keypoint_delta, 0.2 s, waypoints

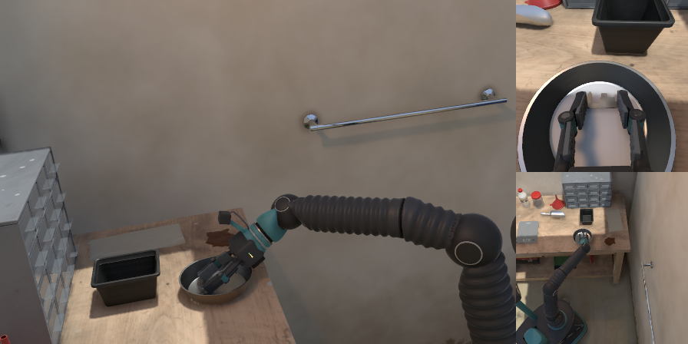R -171 682 1070, -81 52 -26, -30 0 95, 41. Camera 1584, -3 38 93, 100 9 0

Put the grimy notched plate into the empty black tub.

R499503500499500506502500494
